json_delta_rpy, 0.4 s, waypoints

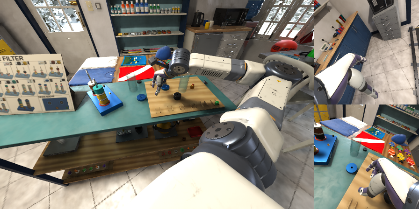R 466 -372 105, 14 28 -95, 88 -47 -1, 38, tips 15 10 124, 15 83 126, 6 43 74, -10 40 66, -21 39 59. L 100 731 205, 0 0 -100, 12 -99 0, 96, tips 15 12 123, 21 -106 124, 4 -106 125, -13 -107 122, -28 -104 102. Base. Head -43 44. Camera 110 -57 445, 53 -49 -70, -68 -73 0

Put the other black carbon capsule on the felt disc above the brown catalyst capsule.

{"right": {"position": {"x": -76.4, "y": -116.5, "z": -35.0}, "rotation": {"roll": -1.5, "pitch": 0.3, "yaw": -9.8}, "grip": 0.39, "thumb": {"thumb_x": 0.0, "thumb_y": 0.1, "thumb_z": 0.0}, "index": {"index_x": 0.0, "index_y": 0.4, "index_z": 0.0}, "middle": {"middle_x": 0.0, "middle_y": 0.0, "middle_z": -0.7}, "ring": {"ring_x": 0.0, "ring_y": 0.0, "ring_z": 0.2}, "little": {"little_x": 0.2, "little_y": 0.0, "little_z": 0.0}}, "left": {"position": {"x": -0.1, "y": 0.5, "z": -0.5}, "rotation": {"roll": 0.0, "pitch": 0.1, "yaw": 0.0}}}
